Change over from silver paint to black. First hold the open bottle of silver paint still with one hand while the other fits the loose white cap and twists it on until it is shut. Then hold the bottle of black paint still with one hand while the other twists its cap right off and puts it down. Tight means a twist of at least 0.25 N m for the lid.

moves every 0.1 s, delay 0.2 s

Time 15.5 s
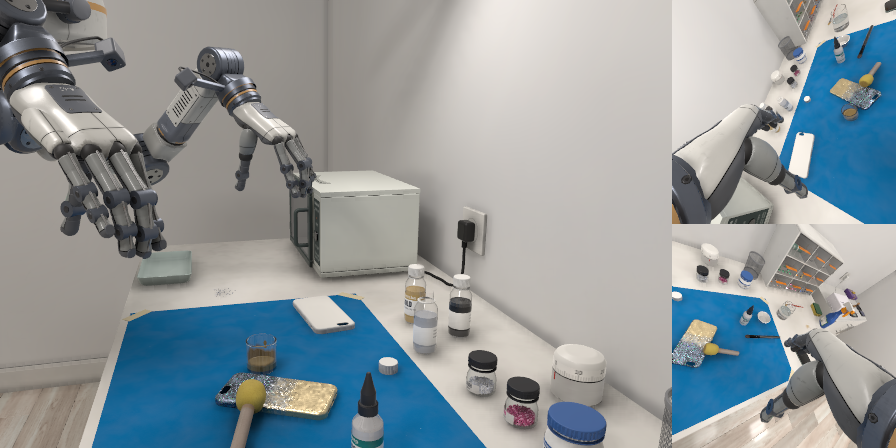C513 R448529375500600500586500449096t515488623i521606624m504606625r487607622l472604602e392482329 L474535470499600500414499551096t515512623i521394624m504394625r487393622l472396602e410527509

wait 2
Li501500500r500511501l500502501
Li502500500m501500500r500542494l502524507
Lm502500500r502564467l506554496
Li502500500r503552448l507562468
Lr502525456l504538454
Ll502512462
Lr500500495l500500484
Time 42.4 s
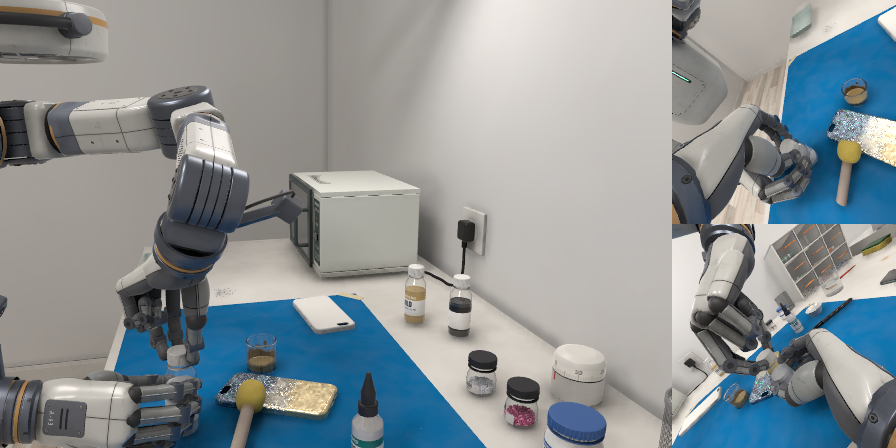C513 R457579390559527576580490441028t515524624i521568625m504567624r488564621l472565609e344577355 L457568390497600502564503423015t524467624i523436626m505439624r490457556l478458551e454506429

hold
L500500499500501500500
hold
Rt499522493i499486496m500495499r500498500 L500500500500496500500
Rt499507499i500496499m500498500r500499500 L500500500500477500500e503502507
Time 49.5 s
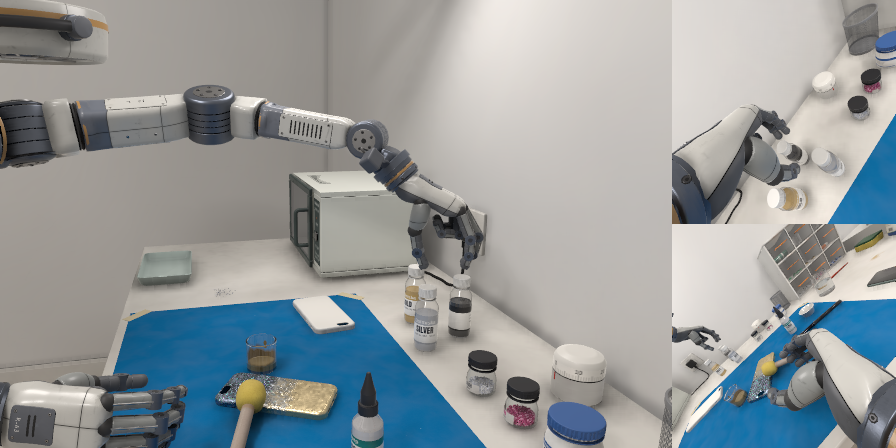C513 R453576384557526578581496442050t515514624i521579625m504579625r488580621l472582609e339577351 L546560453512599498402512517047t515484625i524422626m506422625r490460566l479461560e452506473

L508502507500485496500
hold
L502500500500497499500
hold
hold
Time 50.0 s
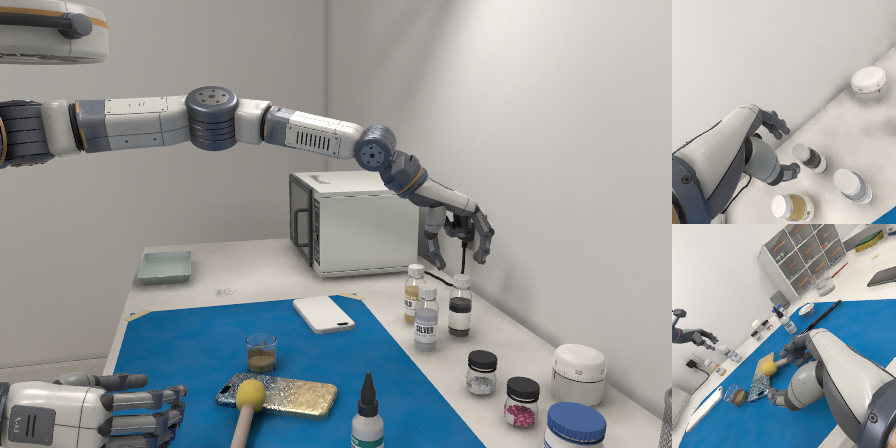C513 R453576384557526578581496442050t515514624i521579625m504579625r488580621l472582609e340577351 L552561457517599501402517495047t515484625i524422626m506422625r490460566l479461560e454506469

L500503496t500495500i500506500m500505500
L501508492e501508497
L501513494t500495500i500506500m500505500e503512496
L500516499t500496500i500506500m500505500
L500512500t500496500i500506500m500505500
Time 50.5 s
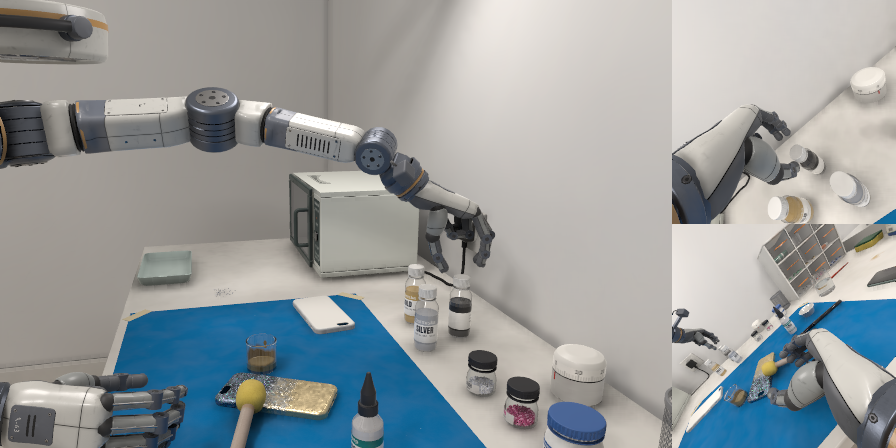C513 R453576384557526578581496442050t515514624i521579625m504579625r488580621l472582609e340577351 L552563455517598501402517495039t515480625i524427626m506426625r490460566l479461560e454509467

L500508500t500496500i500506500m500505500
Lt500495500i500506500m500505500
Lt500495500i500506500m500505500
L500500500t499495500i500506500m500505500
Lt500499500i500502500m500505500
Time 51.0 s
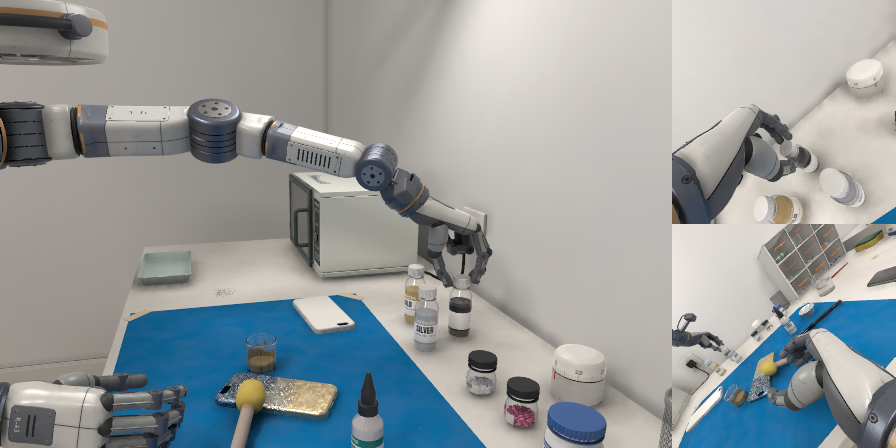C513 R453576384557526578581496442050t515514624i521579625m504579625r488580621l472582609e340577351 L552568455517598501402517495026t516475625i524435626m506433626r490460566l479461560e454511467

Lt500496499i500504499m500502499
Lt501488497i499506498m500504498r500499498l500500499
Lt502481495i498509497m500506497r500500497l500500497
Lm500507497l501500497
L500499500i498509497m500508497r500500497
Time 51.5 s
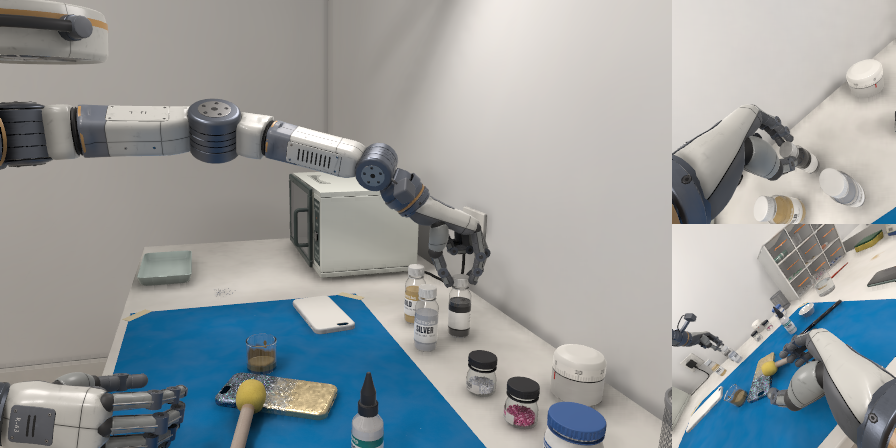C513 R453576384557526578581496442050t515514624i521579625m504579625r488580621l472582609e340577351 L552568455517598501402517495021t515473625i524439626m506437625r490460566l479461559e454511467

L499493500t501483495r500500497l501499498
L498484499500501500500l500500498
L495469497500507500500i499509497r500500497l500500498
L492457495500513500500t501482495l500500498
L491450494500515500500t502480494i499510497m499509496r500499497l500499498
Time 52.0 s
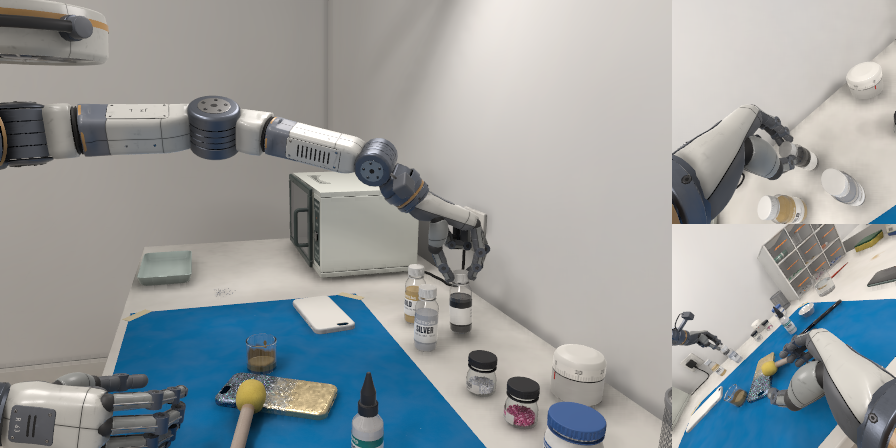C513 R453576384557526578581496442050t515514624i521579625m504579625r488580621l472582609e340577351 L552565455517598501402517495019t515472625i523439626m506437625r490460561l479460555e454509468

L490448491500516500500i498510497l500499498
L490457483500516500500r500499498l500499498
L490469473500517500500r500499498l500499498
L491484461500516500500e502491492
L490494453500516500500
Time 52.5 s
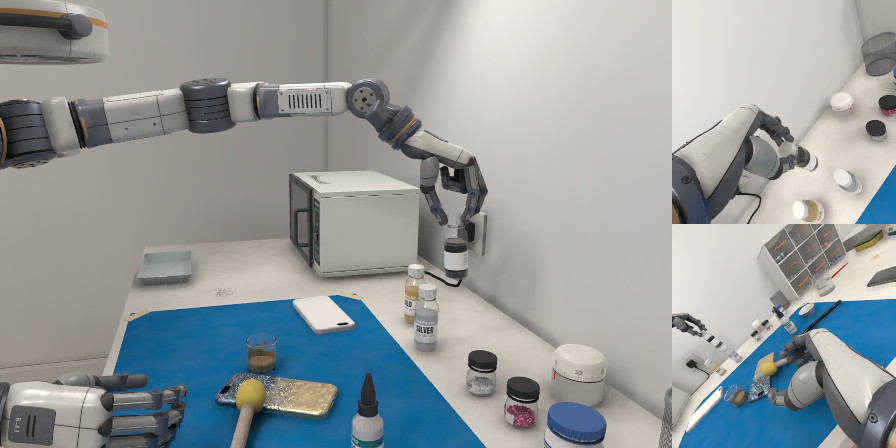C513 R453576384557526578581496442050t515514624i521579625m504579625r488580621l472582609e340577351 L547540450517598496404518522018t515472625i524440626m506437625r490459558l478459552e450501475

L481499454500516500500r500498499
L471501461500516501500
L460500471499516500500
R500500500 L453500476499515500500
L450499478499515500500
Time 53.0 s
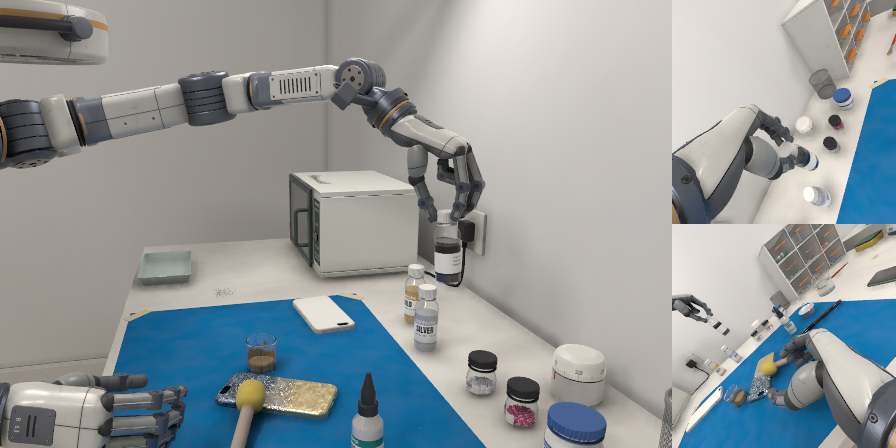C513 R453576384557526578581496442050t515514624i521579625m504579625r488580621l472582609e340577351 L537536428515599492415517550018t515472625i524440626m506437625r490457556l478458551e450498475

L451499478500516501500e487500520
L450500478500516501500
L450500478500516500500
L450501479500516500500
L450500478500516501500
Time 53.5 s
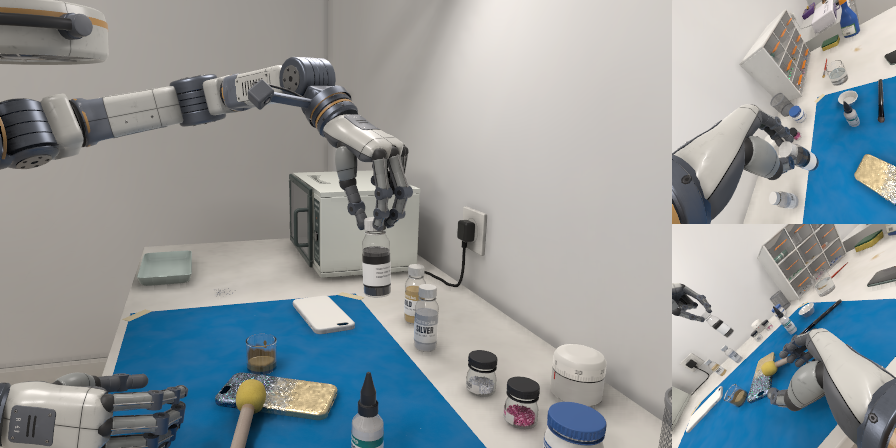C513 R453576384557526578581496442050t515514624i521579625m504579625r488580621l472582609e340577351 L508536414512598487435518574018t515472625i524440626m506437625r490457555l478458551e442500490

L451500478500516501500
L450500477500516501500
L451500478500516501500
L452501479500516501500e500496499
L459508481500515500500
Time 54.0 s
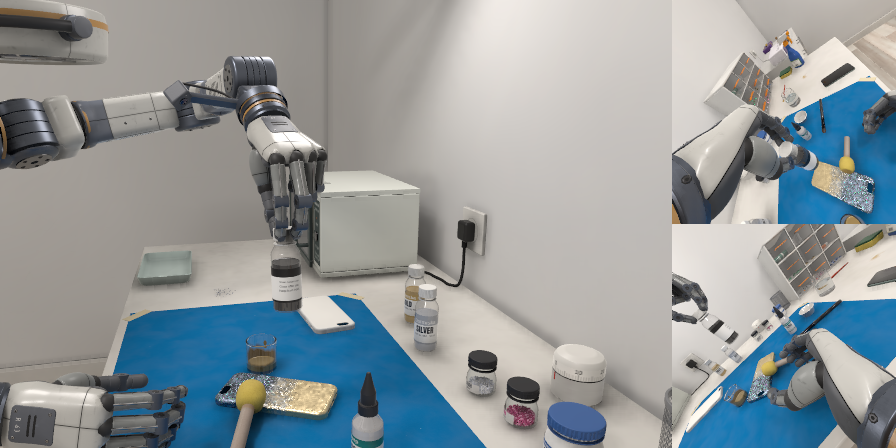C513 R453576384557526578581496442050t515514624i521579625m504579625r488580621l472582609e340577351 L483536403508598485457517589018t515472625i524440626m505437625r490457555l478458551e439502493

L467518483499515500500
L478531488500516501500
L487540492500516501500
L492544494500516500500
L493545494500516500500
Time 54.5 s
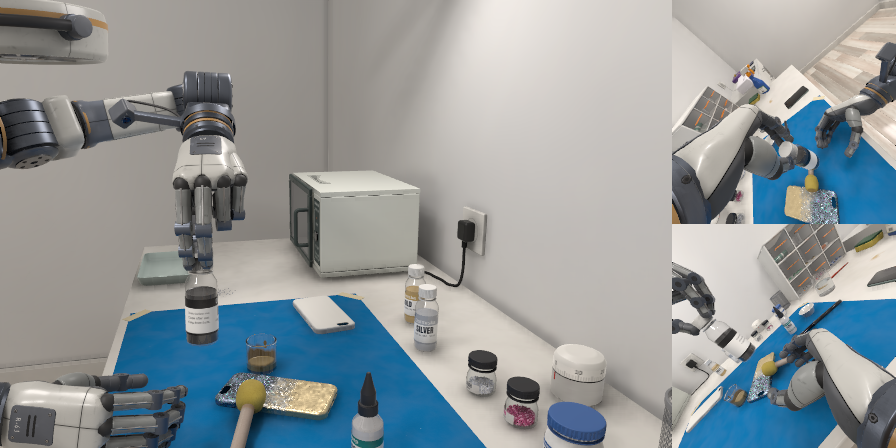C513 R453576384557526578581496442050t515514624i521579625m504579625r488580621l472582609e340577351 L462544394503599483485517597018t515472625i524440626m505437625r490457555l478458551e441502491

L494539495500516500500
L496531497499514500500
L498520498499509499500e505503492
L499511500e503501495
L500503500
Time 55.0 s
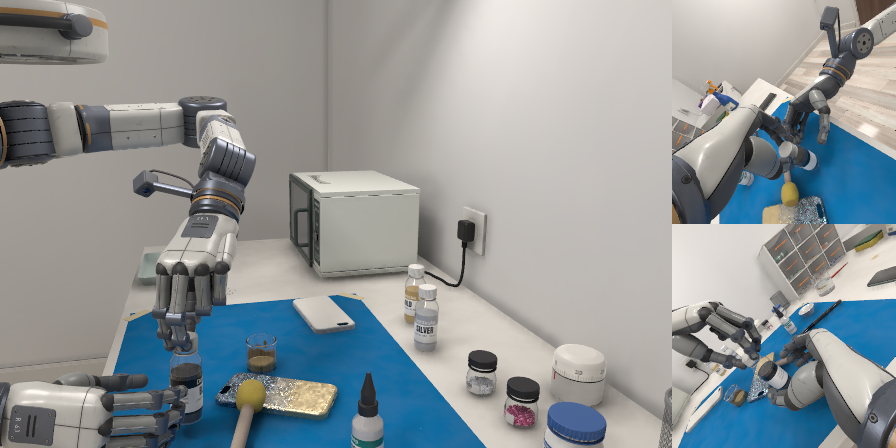C513 R453576384557526578581496442050t515514624i521579625m504579625r488580621l472582609e340577351 L458567391497598482515518597018t515472625i524440626m505437625r490457555l478458551e446509485

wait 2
Lt501490498i499505499m500504499
Lt500501500i500501500m500501500
Lt500502500i500498500m500498500
Lt500504500i500496500m500496500
Lt500509500i501486500m500489500r500501502l500501501
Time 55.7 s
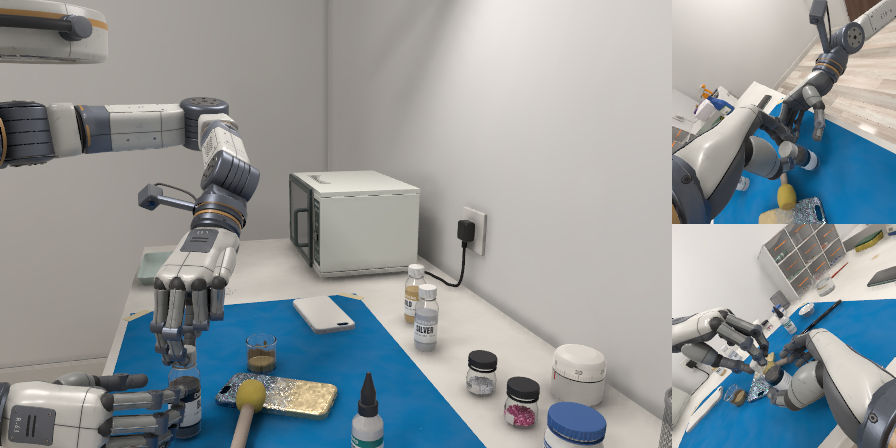C513 R453576384557526578581496442050t515514624i521579625m504579625r488580621l472582609e340577351 L458568391497598482517518597020t515472625i524439626m505436625r490457555l478458551e446509485

Lt500513500i500482499m500485500r500502506l501503503
Lt500508500i499487499m501489500r500501504l501502505
Li499495500m501496500r500503504
Lr500501505l500500502
Li500501500l500500502
